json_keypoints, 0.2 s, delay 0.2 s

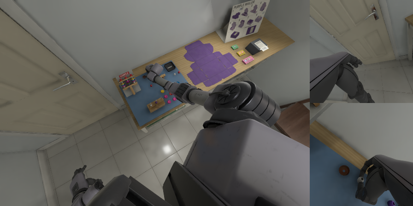R 524 -513 824, 0 0 -100, 87 -50 0, 4, tips 16 31 108, 22 57 110, 5 44 71, -11 40 63, -27 37 57. L 390 290 1015, 0 0 -100, -100 0 0, 96, tips 15 12 123, 26 -105 124, 5 -106 125, -16 -106 122, -40 -102 103. Base. Camera 187 -45 1710, 16 -27 -95, -86 -51 0
{"right": {"points": [523.8, -513.1, 944.1, 513.9, -506.9, 824.1, 534.5, -518.9, 824.1], "thumb": [15.7, 31.2, 108.1], "index": [21.7, 56.6, 109.7], "middle": [5.0, 43.6, 70.9], "ring": [-11.4, 40.4, 62.5], "little": [-27.0, 37.3, 56.6]}, "left": {"points": [390.2, 290.0, 1135.0, 332.2, 290.0, 1015.0, 448.2, 290.0, 1015.0], "thumb": [15.0, 12.0, 123.1], "index": [25.9, -105.4, 124.4], "middle": [5.0, -106.2, 125.3], "ring": [-16.1, -106.4, 121.7], "little": [-39.7, -102.0, 103.2]}, "base": [0.0, 0.0, 0.000]}

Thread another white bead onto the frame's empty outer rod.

{"right": {"points": [523.9, -513.2, 977.1, 515.5, -507.9, 857.1, 533.1, -518.0, 857.2], "thumb": [16.0, 35.1, 106.9], "index": [21.8, 52.3, 108.0], "middle": [5.0, 43.6, 68.1], "ring": [-11.4, 40.9, 59.8], "little": [-27.0, 38.3, 54.3]}}
